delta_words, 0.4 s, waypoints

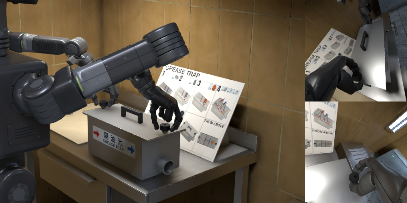R 44 546 1529, 0 100 -1, 98 0 -20, 35, tips 16 21 124, 24 72 125, 6 71 125, -10 43 56, -22 42 51. L -176 546 1784, 0 100 0, -98 0 20, 36, tips 15 -21 125, 24 -72 125, 6 -72 125, -10 -41 58, -22 -42 53. Base. Camera 723, 0 29 96, 100 -1 0

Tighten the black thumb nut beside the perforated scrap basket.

R right 1 away 1 ccw 40 open 1t499500500i500500500m500502500r499499506l500499506 L right 2 ccw 40 open 1t500500500i499500500m500500500r500503505l501502506 B500500500
